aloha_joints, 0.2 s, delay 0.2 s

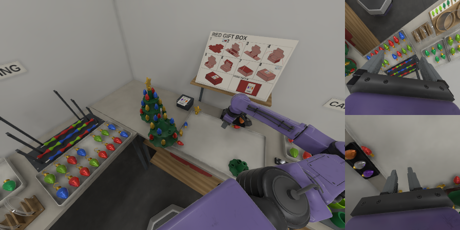R joints 103 108 71 114 -75 -96 20, 370 -543 153, 12 -11 -99, -28 95 -14, 29. L joints 168 44 16 89 -10 -110 34, 475 400 424, 0 0 -100, 21 98 0, 94. Torso joints 753. Base. Head -28 46. Camera 121 -38 710, 61 -33 -72, -47 -88 0
[2.930, 0.769, 0.279, 1.548, -0.169, -1.915, 0.592, 1.00, 1.805, 1.891, 1.242, 1.994, -1.303, -1.675, 0.343, 0.31, 0.753, 0.000, 0.000, 0.000, -0.487, 0.803]

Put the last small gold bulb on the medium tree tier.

[2.929, 0.768, 0.279, 1.547, -0.168, -1.915, 0.592, 1.00, 1.845, 1.815, 1.229, 1.993, -1.199, -1.682, -0.098, 0.23, 0.753, 0.000, 0.000, 0.000, -0.487, 0.800]
